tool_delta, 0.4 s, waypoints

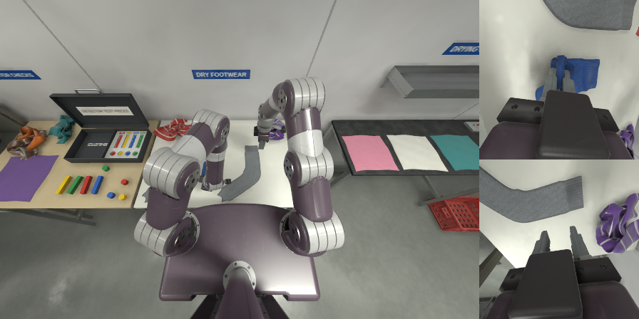R 113 688 494, 0 100 0, 4 0 100, 42. L -183 798 332, -36 85 39, 21 -34 92, 14. Base. Head 0 60. Camera 1688, 0 87 50, 100 0 0

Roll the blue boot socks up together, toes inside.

R500500500500500500500 L501505484529502511494 B500500500
